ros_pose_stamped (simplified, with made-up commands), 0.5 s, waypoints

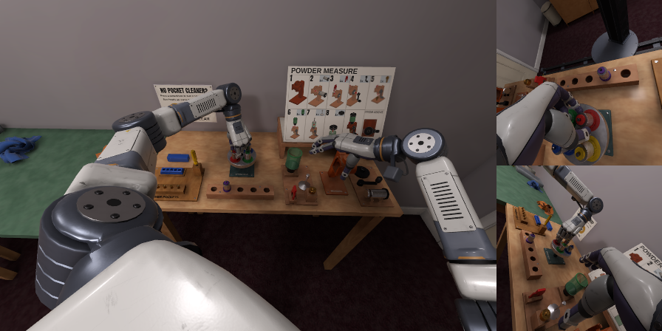R 577 149 1056, -1 34 -94, -1 94 34, 96, tips 15 -12 123, 21 106 124, 4 106 125, -13 107 122, -28 104 102. L 507 481 945, 6 19 -98, 32 92 20, 16, tips 15 -25 124, 16 -67 125, 7 -45 63, -10 -42 56, -22 -42 51. Base. Head 42 47. Camera 110 53 1483, 51 46 -73, 67 -74 0
right_pose: {position: {x: 0.5775, y: 0.1485, z: 1.0557}, orientation: {x: 0.007, y: -0.985, z: -0.173, w: 0.001}}
right_gripper: {position: 0.0960}
right_thumb: {thumb_x: 0.0150, thumb_y: -0.0120, thumb_z: 0.1231}
right_index: {index_x: 0.0211, index_y: 0.1057, index_z: 0.1242}
right_middle: {middle_x: 0.0039, middle_y: 0.1063, middle_z: 0.1253}
right_ring: {ring_x: -0.0125, ring_y: 0.1067, ring_z: 0.1216}
right_little: {little_x: -0.0281, little_y: 0.1044, little_z: 0.1022}
left_pose: {position: {x: 0.5070, y: 0.4810, z: 0.9447}, orientation: {x: 0.166, y: 0.981, z: 0.100, w: 0.014}}
left_gripper: {position: 0.0157}
left_thumb: {thumb_x: 0.0155, thumb_y: -0.0255, thumb_z: 0.1241}
left_index: {index_x: 0.0160, index_y: -0.0673, index_z: 0.1255}
left_middle: {middle_x: 0.0068, middle_y: -0.0451, middle_z: 0.0626}
left_ring: {ring_x: -0.0104, ring_y: -0.0424, ring_z: 0.0562}
left_little: {little_x: -0.0220, little_y: -0.0420, little_z: 0.0512}
base: {forward: 0.0000, left: 0.0000, turn_left: 0.000}
head: {pan: 0.731, tilt: 0.816}

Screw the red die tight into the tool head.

right_pose: {position: {x: 0.5772, y: 0.1485, z: 1.0557}, orientation: {x: 0.007, y: -0.985, z: -0.173, w: 0.001}}
left_pose: {position: {x: 0.5079, y: 0.4813, z: 0.9456}, orientation: {x: -0.382, y: 0.919, z: 0.092, w: -0.035}}
left_gripper: {position: 0.0156}
left_thumb: {thumb_x: 0.0156, thumb_y: -0.0254, thumb_z: 0.1241}
left_index: {index_x: 0.0154, index_y: -0.0667, index_z: 0.1255}
left_ring: {ring_x: -0.0106, ring_y: -0.0426, ring_z: 0.0559}
left_little: {little_x: -0.0216, little_y: -0.0421, little_z: 0.0513}
base: {forward: -0.0001, left: 0.0001, turn_left: 0.000}
head: {pan: 0.729, tilt: 0.816}
